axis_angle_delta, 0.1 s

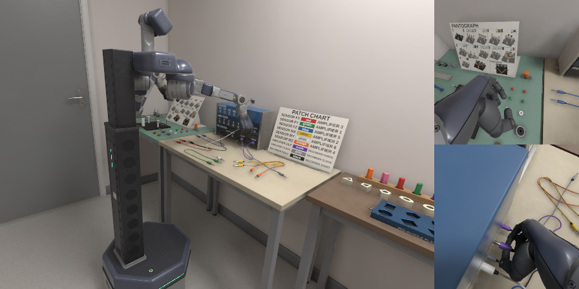R 661 -125 113, 32 48 -82, 4 -87 -50, 1, tips 18 36 105, 19 58 107, 7 45 63, -10 43 55, -22 42 50. L 420 435 249, 10 -43 -90, -81 -56 18, 11, tips 17 -29 106, 17 -65 108, 7 -44 74, -10 -40 66, -22 -39 59. Base. Camera -509 -1119 496, 65 70 -30, 75 -66 6

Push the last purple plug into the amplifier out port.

right position: 0.7 0.1 0.2; rotation: -0.04 -0.94 0.33 0.1; gripper: 0.0; thumb: 0.3 2.0 -1.3; index: 0.4 -1.9 -1.3; middle: 0.0 0.0 -0.1; ring: 0.0 0.0 0.0; little: 0.0 0.0 0.0
left position: 0.0 0.0 0.0; rotation: 0.94 0.35 0.03 0.1; gripper: 1.1; index: 0.0 0.1 0.0; middle: 0.0 0.0 0.0; ring: 0.0 0.0 0.0; little: 0.0 0.0 0.0
base: 0.0 0.0 0.0
